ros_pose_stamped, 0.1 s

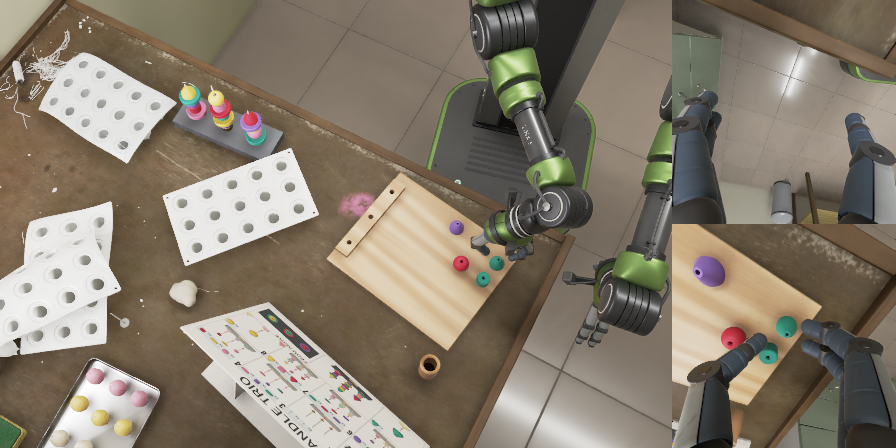R 561 -22 67, -1 1 -100, -23 97 1, 35, tips 0 -26 146, 12 26 147, -12 26 147. L 628 164 93, 0 0 -100, -100 0 0, 126, tips 0 75 145, 12 -74 147, -12 -74 147. Camera 1074 -136 1357, -35 -16 -92, -28 96 -6
right_pose: {position: {x: 0.5605, y: -0.0217, z: 0.0669}, orientation: {x: 0.117, y: -0.993, z: -0.005, w: 0.003}}
right_gripper: {position: 0.0348}
right_thumb: {thumb_x: 0.0000, thumb_y: -0.0264, thumb_z: 0.1456}
right_index: {index_x: 0.0115, index_y: 0.0256, index_z: 0.1467}
right_middle: {middle_x: -0.0115, middle_y: 0.0255, middle_z: 0.1467}
left_pose: {position: {x: 0.6276, y: 0.1644, z: 0.0933}, orientation: {x: 0.708, y: -0.706, z: -0.001, w: 0.000}}
left_gripper: {position: 0.1261}
left_thumb: {thumb_x: 0.0000, thumb_y: 0.0752, thumb_z: 0.1454}
left_index: {index_x: 0.0115, index_y: -0.0741, index_z: 0.1465}
left_middle: {middle_x: -0.0115, middle_y: -0.0741, middle_z: 0.1465}

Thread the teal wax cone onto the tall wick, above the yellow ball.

right_pose: {position: {x: 0.5613, y: -0.0187, z: 0.0666}, orientation: {x: 0.118, y: -0.993, z: -0.007, w: 0.003}}
right_gripper: {position: 0.0347}
right_thumb: {thumb_x: 0.0000, thumb_y: -0.0262, thumb_z: 0.1456}
right_index: {index_x: 0.0115, index_y: 0.0254, index_z: 0.1468}
right_middle: {middle_x: -0.0115, middle_y: 0.0254, middle_z: 0.1468}
left_pose: {position: {x: 0.6274, y: 0.1641, z: 0.0934}, orientation: {x: 0.708, y: -0.706, z: -0.001, w: 0.000}}
